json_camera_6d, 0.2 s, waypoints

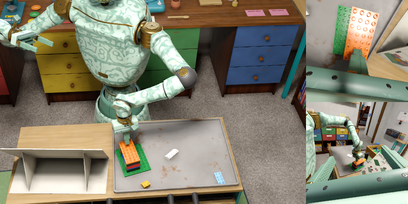R -471 -238 1648, 91 38 -19, -32 33 -89, 110. L -119 179 1756, 4 82 57, -94 22 -25, 0. Base. Camera 1490, 2 -70 -71
{"right": {"position": [-0.471, -0.238, 1.648], "rotation": [0.273, -0.866, -0.418, -0.321, 0.328, -0.888], "gripper": 0.110}, "left": {"position": [-0.119, 0.179, 1.756], "rotation": [0.328, 0.525, -0.786, -0.944, 0.219, -0.247], "gripper": 0.000}, "base": [0.000, 0.000, 0.000]}

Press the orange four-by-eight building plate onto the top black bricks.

{"right": {"position": [-0.471, -0.237, 1.648], "rotation": [0.272, -0.866, -0.419, -0.322, 0.328, -0.888], "gripper": 0.110}, "left": {"position": [-0.122, 0.176, 1.766], "rotation": [0.327, 0.528, -0.784, -0.944, 0.220, -0.246], "gripper": 0.000}, "base": [0.000, 0.000, 0.000]}
